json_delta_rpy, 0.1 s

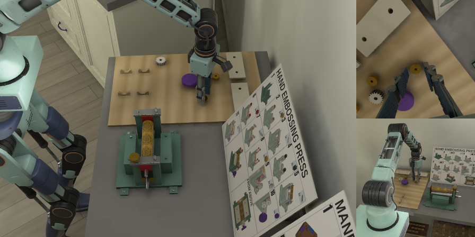R 643 3 47, -1 0 -100, -44 -90 0, 38. Base. Camera 575 -966 1046, -1 65 -76, 100 -2 -3

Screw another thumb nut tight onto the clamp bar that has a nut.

{"arm": {"position": {"x": 1.0, "y": 0.1, "z": -3.2}}}
